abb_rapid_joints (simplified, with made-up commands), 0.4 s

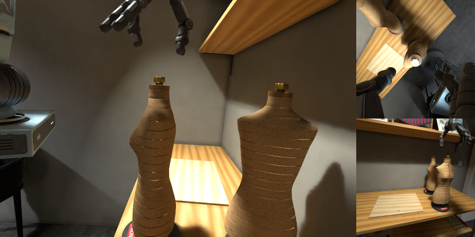R joints 17 0 -15 106 0 75 134, 480 -262 549, 0 0 -100, -97 -25 0, 99, tips 0 -62 176, 30 118 163, 0 60 178, -30 125 157. Torso joints 529. Camera 329 -735 449, 40 90 -17, 92 -40 7
MoveAbsJ [17.3,-0.3,-14.7,105.9,0.1,74.5,133.6], v10, fine, tool0;
g_MoveTo 99.2;
Set_thumb [0.0,-62.4,175.9];
Set_index [30.3,118.2,162.7];
Set_middle [0.0,60.1,178.0];
Set_ring [-30.3,124.7,157.0];
Set_torso [529.1];

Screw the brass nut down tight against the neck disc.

Stop;
